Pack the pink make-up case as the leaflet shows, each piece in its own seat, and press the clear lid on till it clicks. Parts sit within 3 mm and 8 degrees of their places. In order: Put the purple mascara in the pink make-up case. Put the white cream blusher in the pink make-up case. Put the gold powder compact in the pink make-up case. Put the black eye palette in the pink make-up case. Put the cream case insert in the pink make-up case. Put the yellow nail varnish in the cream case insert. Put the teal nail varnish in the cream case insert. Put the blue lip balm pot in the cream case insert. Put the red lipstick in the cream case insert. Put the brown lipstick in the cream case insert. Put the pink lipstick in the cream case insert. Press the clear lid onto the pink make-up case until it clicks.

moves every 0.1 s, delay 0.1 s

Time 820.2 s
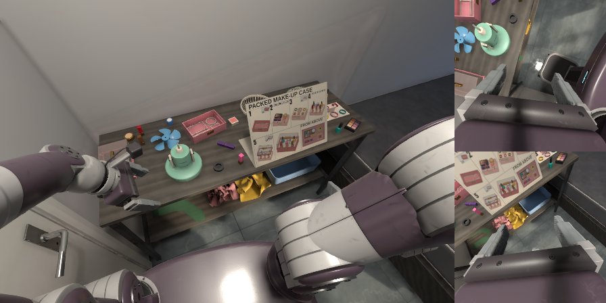C552 R592637319513564576599499483094e550540270 L450625314534589530544513411094e449535244 E488551

hold
B502499496
B507496486
R500500501 L500500501 B515492473
B523488459
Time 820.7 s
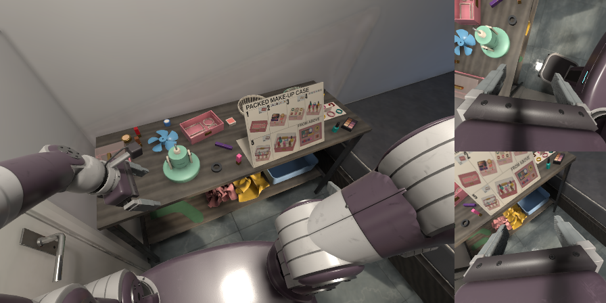C552 R592636320513564576599499483094e550540271 L450625315534589531544513411094e450535246 E488551

B529484447
B534481437
B538478429
B540477424
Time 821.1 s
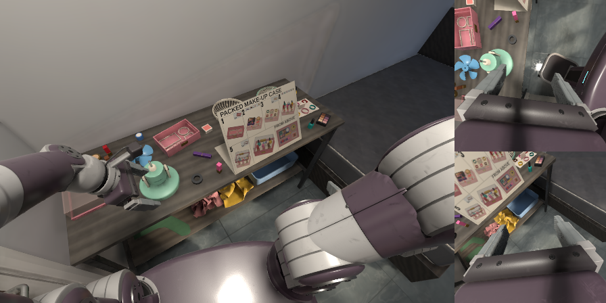C552 R592637319513564576599499483094e549540269 L450625315534589530544513411094e449535241 E488551

B541476422
B541476422
B540477425
B537479432
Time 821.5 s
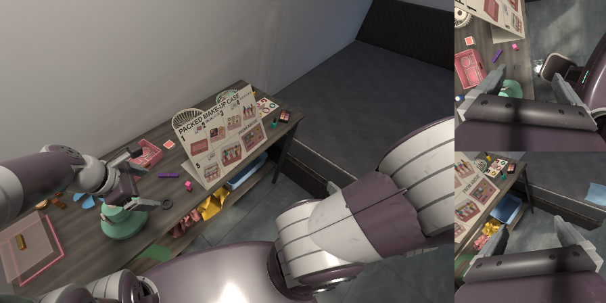C552 R592637319513564576599499483094e549540269 L450625314534589530544513411094e449535240 E488551

B532482440
B526485451
B520489463
B513493477
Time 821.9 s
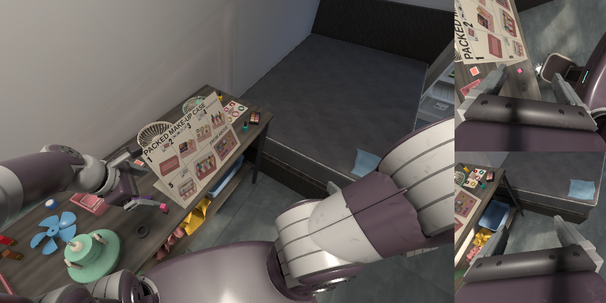C552 R592637319513564575599499483094e549540268 L450625314534589530544513411094e449535242 E488551

B505497490
hold
hold
hold
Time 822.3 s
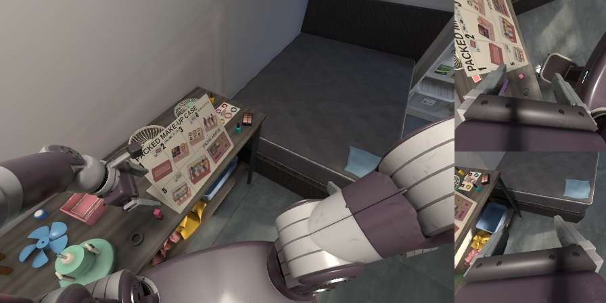C552 R592637319513564576599499483094e550540270 L450625314534589530544513411094e449535244 E488551

hold
hold
hold
hold
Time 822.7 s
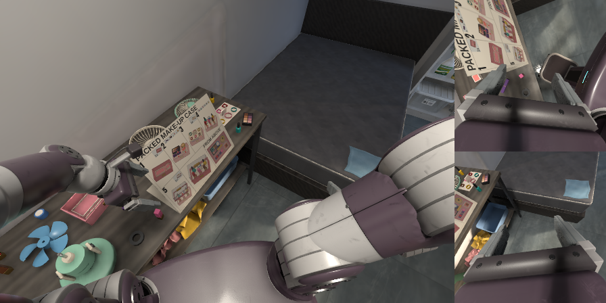C552 R592637319513564576599499483094e550540270 L450625314534589530544513411094e449535244 E488551

L499501499500500500460
L495511494499501500460
L489524490498503500460
L482536488498504500482
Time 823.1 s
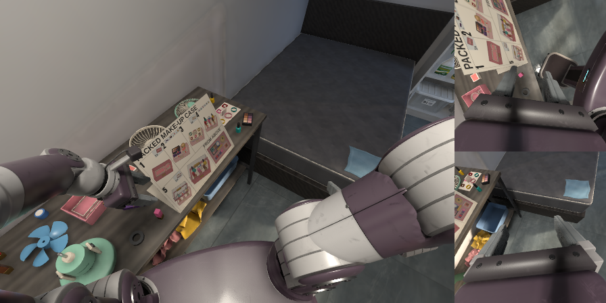C552 R592637319513564576599499483094e550540270 L449628313534589529543512411051e449535245 E488551

L477544489497505499500
L474549493496505500500
Re501500500 L472550499497505500500e462519549
L471548506497505500500
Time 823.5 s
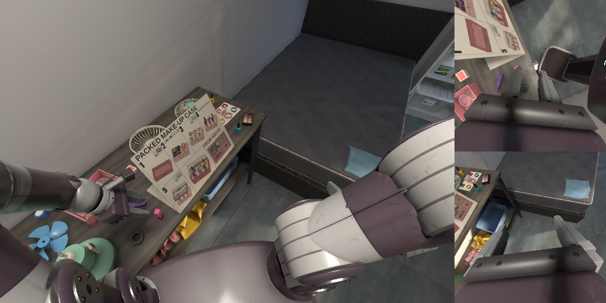C552 R592637319513564576599499483094e550540270 L440646310538590523537508407035e441537261 E488551

L470546512497505501500
L469543518497505501500
L469541522498504501500
L470539526498504501500
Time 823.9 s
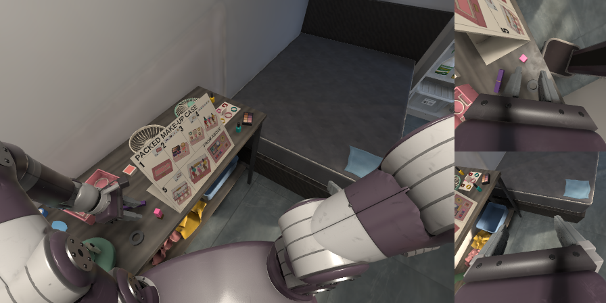C552 R592636319513564576599499483094e550539270 L428664316540590516530504405035e424548281 E488551

L470537529498504501500
L471534531499503501500
L472530531499503502500
L477525528
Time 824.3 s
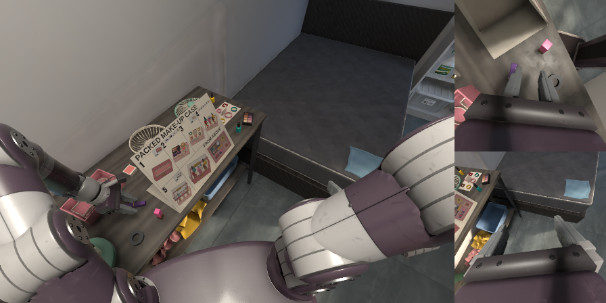C552 R592636319513564576599499483094e551539270 L415680330541591510524500403035e410567299 E488551

L481519523500502501500
L487513516
L491508511
L496504506500500501500
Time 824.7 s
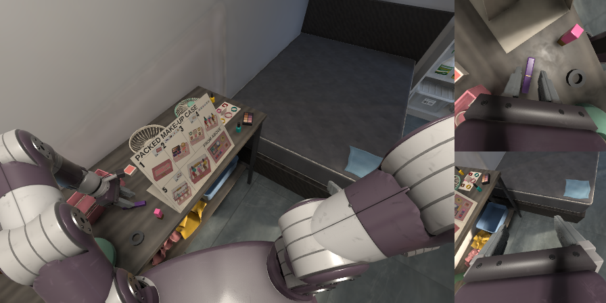C552 R592636319513564576599499483094e551539270 L409687337540591509522500402035e407576304 E488551

L498501504
L499500502
hold
hold
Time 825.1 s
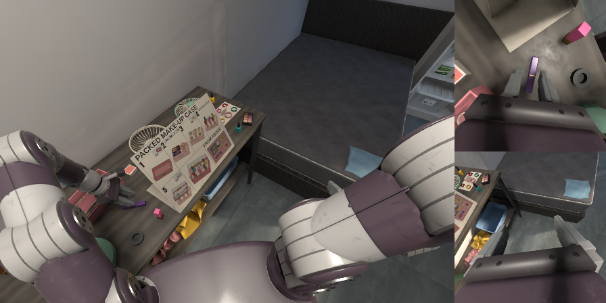C552 R592636319513564576599499483094e550539270 L408687338540591508522499402035e407576305 E488551

hold
hold
hold
L501498499
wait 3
L502509496500502500500
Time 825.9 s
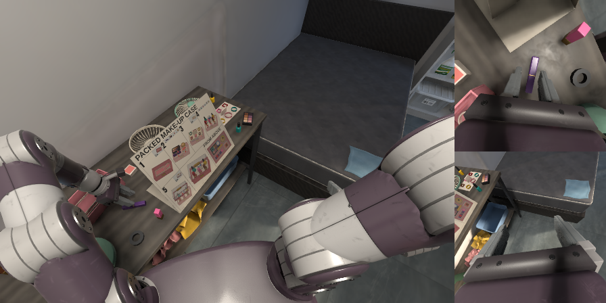C552 R592636319513564576599499483094e550539270 L408687338540591509522500402035e407576304 E488551

L504517493501503500500
L504518494
L502514496500501501500
L501507498
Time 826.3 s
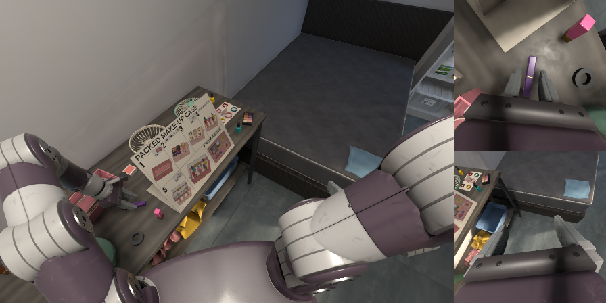C552 R592636319513564576599499483094e550539270 L409692337540591508519501402035e406580306 E488551

L500502500
hold
L500499499500500500464
hold
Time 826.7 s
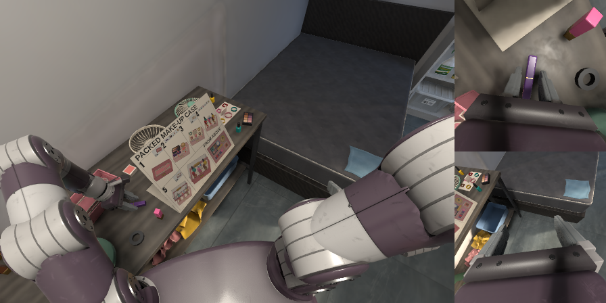C552 R592636319513564576599499483094e550539270 L409694336539592508519500402027e405581306 E488551

hold
hold
L501497500
L500494500
L500488500
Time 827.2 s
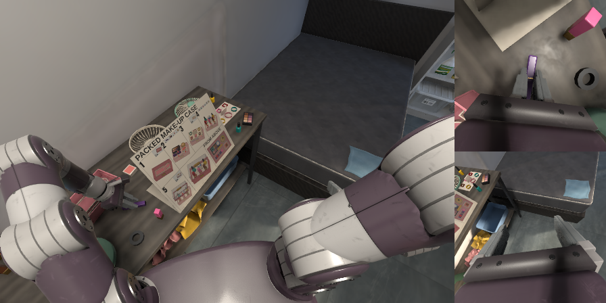C552 R592636319513564576599499483094e550539270 L410694336540592508519500402016e406581306 E488551

L500482499
L501483499
L501490499
hold
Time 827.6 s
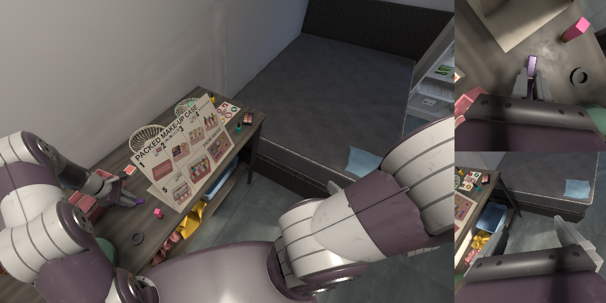C552 R592636319513564576599499483094e550539270 L409688336539592508519500402016e407576304 E488551

hold
hold
L495494499500496500500
L489488499500491500500
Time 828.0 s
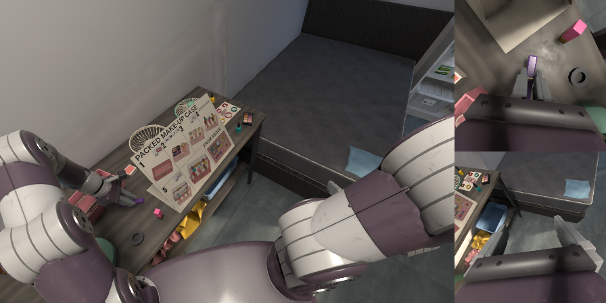C552 R592636319513564576599499483094e550539270 L410688336540592508519500402016e407576304 E488551

L483481499501487500500
L479478499500484500500
L477478498500483499500
L477481498500482499500
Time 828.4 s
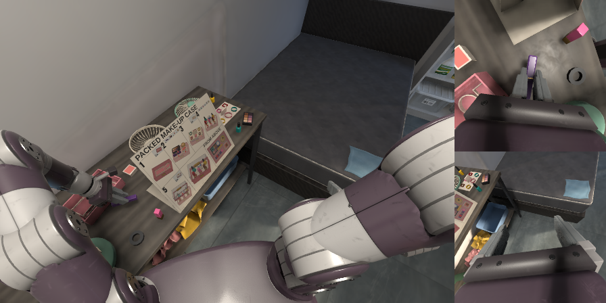C552 R592636319513564576599499483094e550539270 L403681336538591515535501406016e405571299 E488551

L476487499500482500500
L476493499500482501500
L476497498500482501500
L476499498500482500500
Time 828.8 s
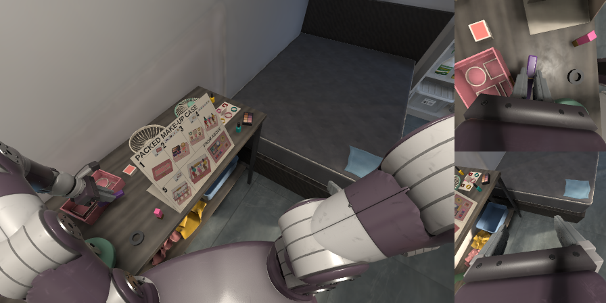C552 R592636319513564576599499483094e550539270 L393676336533591524558500419016e403568294 E488551

L476500498500482500500
L476501498500482500500
L476504498500482501500
L477506498501483501500
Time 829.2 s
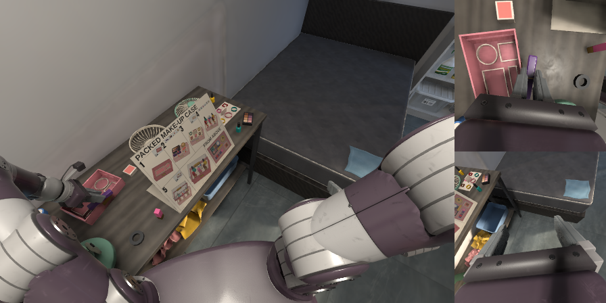C552 R592636319513564576599499483094e551539270 L382676336526591532579499439016e398569291 E488551

L480507498501485501500
L484507498500487500500
L489506498500490500500
L492503499500494501500
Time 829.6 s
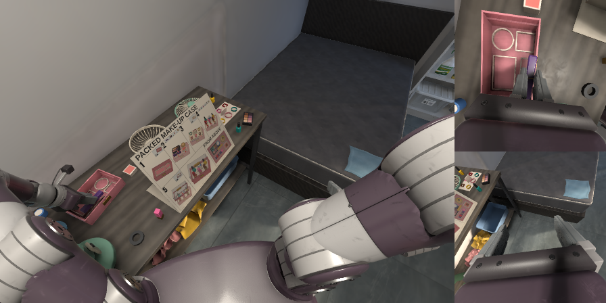C552 R592636319513564576599499483094e551539270 L375679336519591537589500455016e396571290 E488551

L496501500500497501500
L498500500500498500500
L499500499
L499500499500499500500
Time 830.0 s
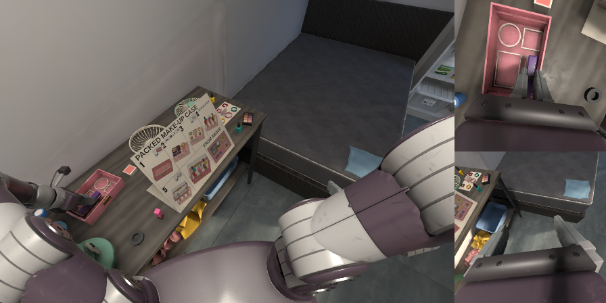C552 R592636319513564576599499483094e550539270 L372680336516591538592500461016e395573289 E488551

hold
hold
hold
L501501501500501500500
L500503502500502500500
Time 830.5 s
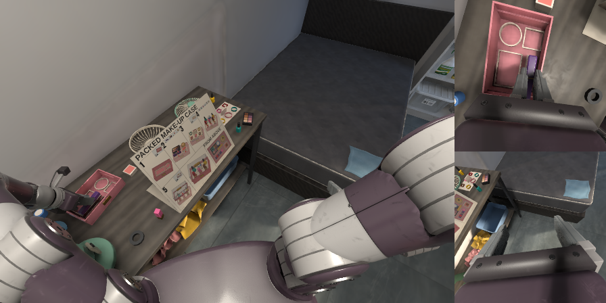C552 R592636319513564576599499483094e551539270 L372680336516591538592500462016e394573290 E488551

L500508502
L501511501
L501515500
L501516499
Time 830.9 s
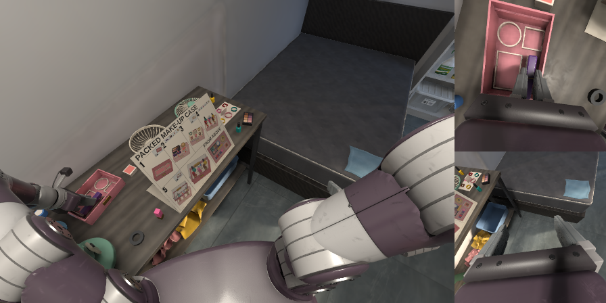C552 R592636319513564576599499483094e551539270 L372684336517591538592500460016e393575291 E488551

L500513499
L500508499
L501503499
hold
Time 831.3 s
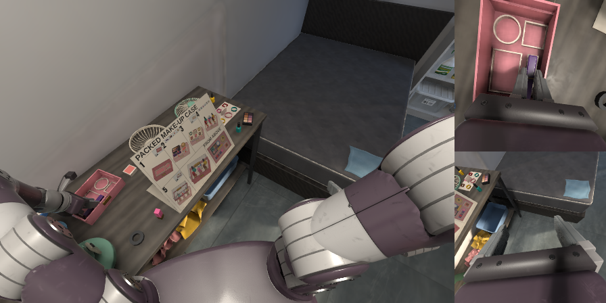C552 R592636319513564576599499483094e551539270 L372689336517591538592500460016e392580292 E488551

hold
hold
L500501500
L500503500500499501500
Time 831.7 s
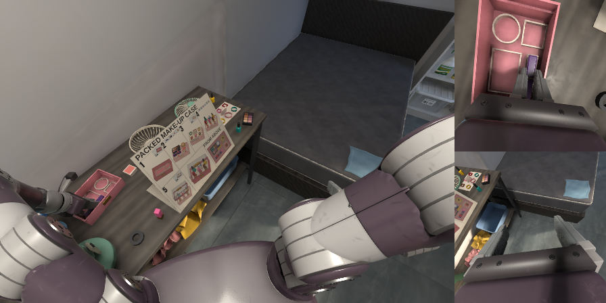C552 R592636319513564576599499483094e551539270 L372690336517591538592500460016e392580292 E488551

L501505500
L502505499
L502505499
L501505499
